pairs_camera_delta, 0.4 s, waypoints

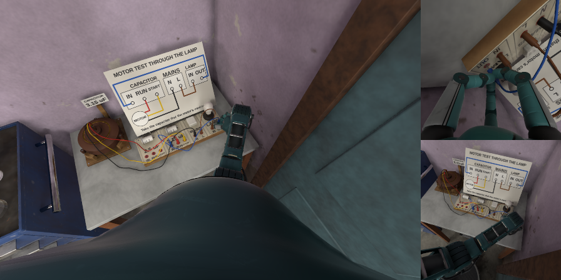R 48 -80 910, -44 -16 88, -58 -70 -42, 0, tips 0 0 143, 10 6 150, -10 6 150. Camera 818, 0 -49 -87

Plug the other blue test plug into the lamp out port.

position x=+0 y=+2 z=+3 rotation rx=-0.1 ry=+0.1 rz=+0.1 grip=+8 thumb thumb_x=+0 thumb_y=+4 thumb_z=-2 index index_x=-27 index_y=-12 index_z=-20 middle middle_x=+26 middle_y=-12 middle_z=-20
